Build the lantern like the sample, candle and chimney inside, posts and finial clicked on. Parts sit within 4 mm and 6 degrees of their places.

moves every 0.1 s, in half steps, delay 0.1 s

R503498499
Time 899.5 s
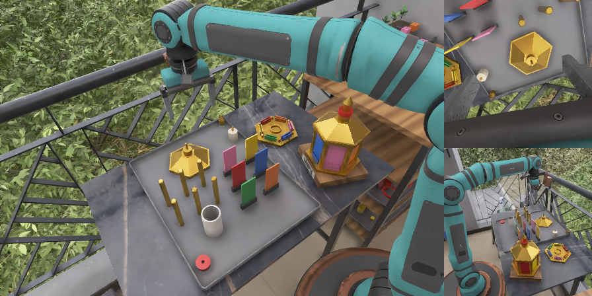C544 R471614405500600500409500460110

E507509
E522529
R503496499 E537548
E539551
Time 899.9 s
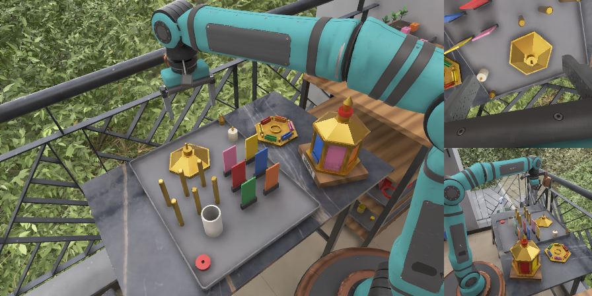C544 R471614405500600500409500460110

E528536
hold
hold
hold
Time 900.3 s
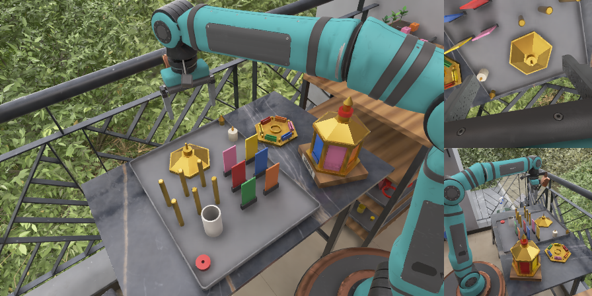C544 R471614405500600500409500460110

hold
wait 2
R510512511500500500460
R519528526500500500460
R531552549500500500460
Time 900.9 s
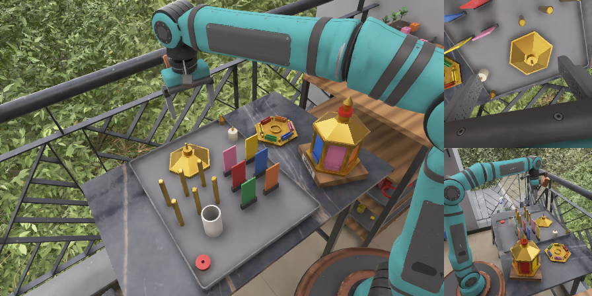C544 R472616406500600500409500460078

R539572565500500500480
R547586576
R551592582
R552594584
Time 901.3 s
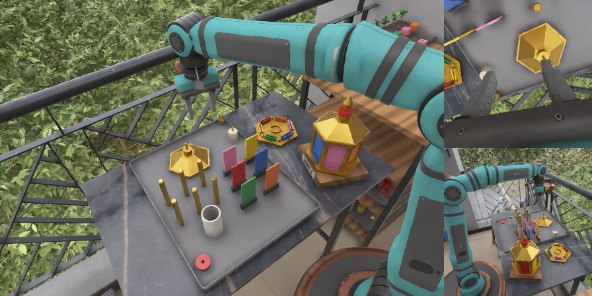C544 R478628417500600499409500460058

R552596584
R552596586502500501500
R552596586
R553596587
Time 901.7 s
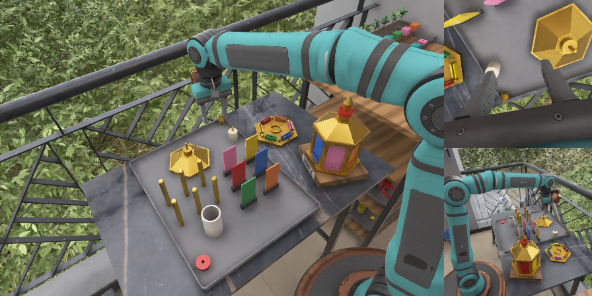C544 R485642429500600499409500460058

R551596586
R552596584
R549590581
R543574567
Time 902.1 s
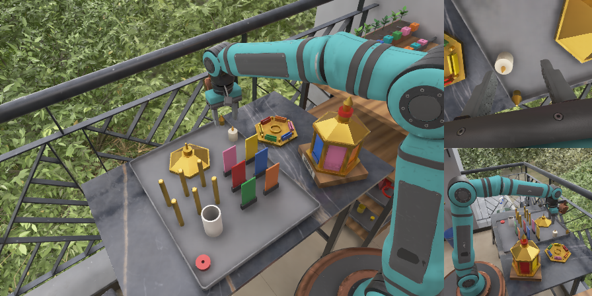C544 R494659444500600500409500460058

R532556551
R521534531502502501500
hold
hold
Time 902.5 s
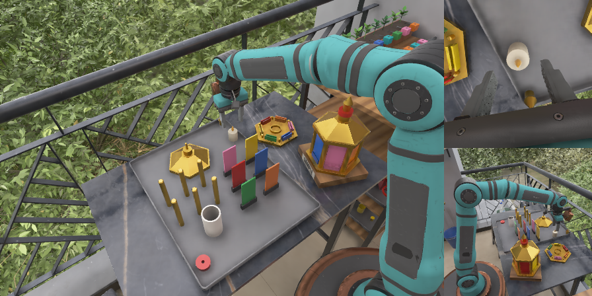C544 R498667451500600500408500460058

hold
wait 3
R503494499
hold
R503494497
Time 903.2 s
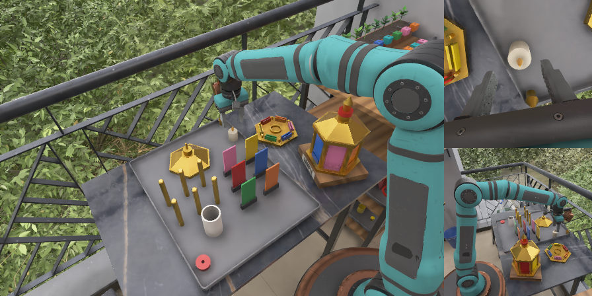C544 R498667451500600500408500460058

hold
hold
hold
R500520500
R498542499
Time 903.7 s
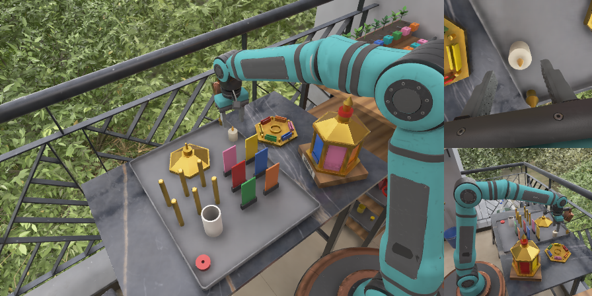C544 R498666451500600500408500460058

R498558499
R501560498
R501544498
hold
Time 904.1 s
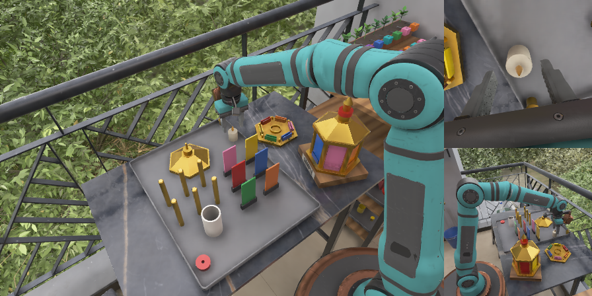C544 R498674451500600500408500460058

hold
R503500499500500500474
hold
hold
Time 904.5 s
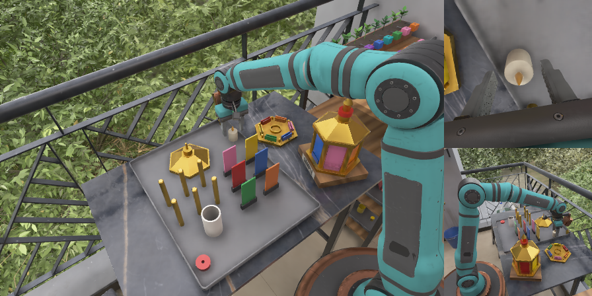C544 R498677451500600500408500460041

hold
hold
R501496498500500500497
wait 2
R503478499500502500494
R503456499500504500500
R508436501500510500500
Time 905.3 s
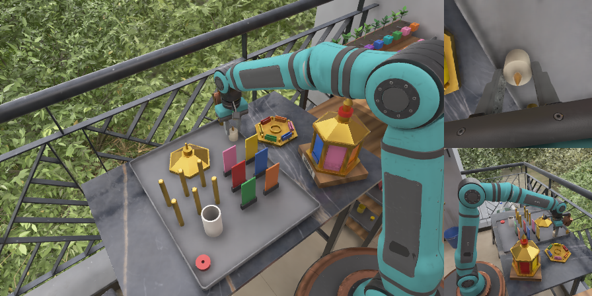C544 R498676451500600500408500461034

R516428503500516500500
R536432506500522500500
R560442510500526500500
R592452515500530500500
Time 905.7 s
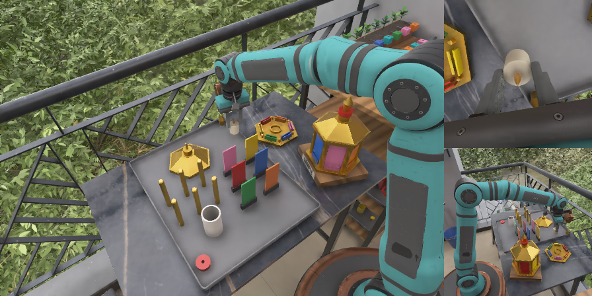C544 R501666452500600500405500469034

R614462518500534500500
R631474522500536500500
R635484521500536500500
R628498521500534498500
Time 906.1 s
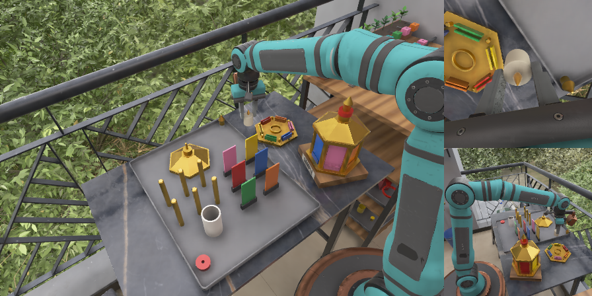C544 R515661454499600500401499484034

R617510519500532498500
R595526516500530498500
R574538511500526498500
R548546507500518500500
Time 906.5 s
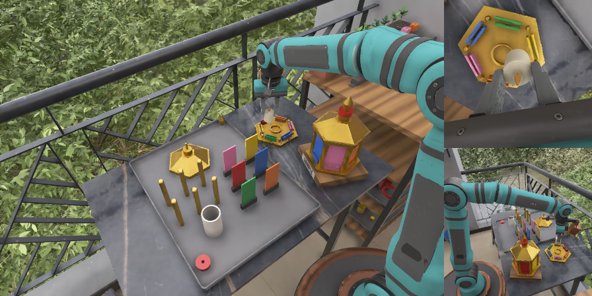C544 R535663458500600500400500504034

R526546502500512500500
R512534501
R504520500
hold
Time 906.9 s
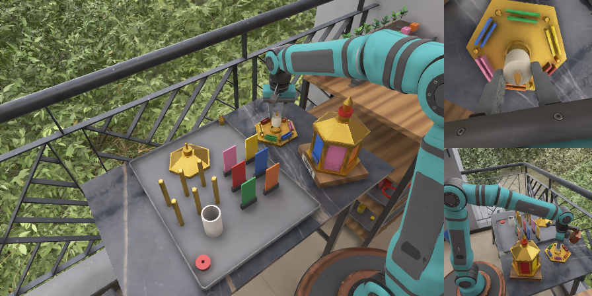C544 R540669459500600499401500511034

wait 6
R500498498
hold
hold
R500504498502500500500
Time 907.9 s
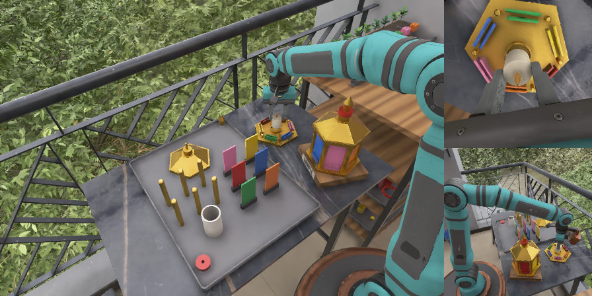C544 R540670459500600500401500511034

R498512496
R498518496
R500520498
R500520498
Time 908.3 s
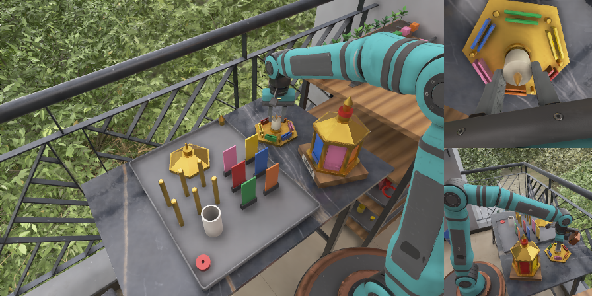C544 R539673458500600500401500511034

R502520500
R500514498
hold
R500504498
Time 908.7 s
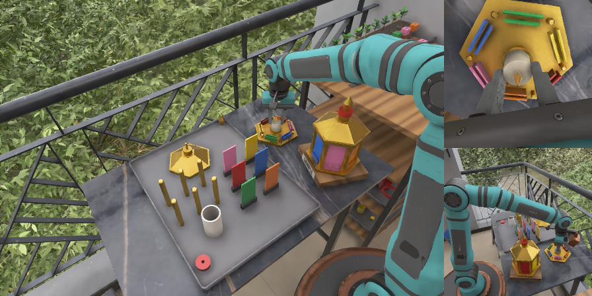C544 R540675458500600500401500511034

hold
hold
hold
R500500498500500500518
hold
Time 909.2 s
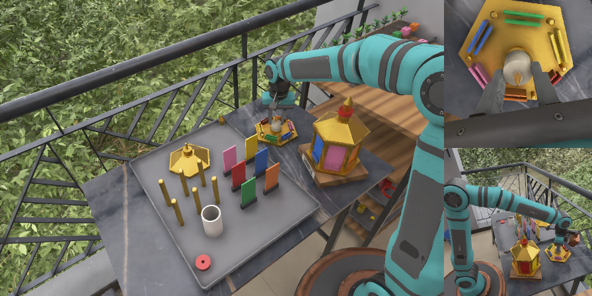C544 R540676458500600500401500511036

hold
hold
R502484498
R502464500
R500438498
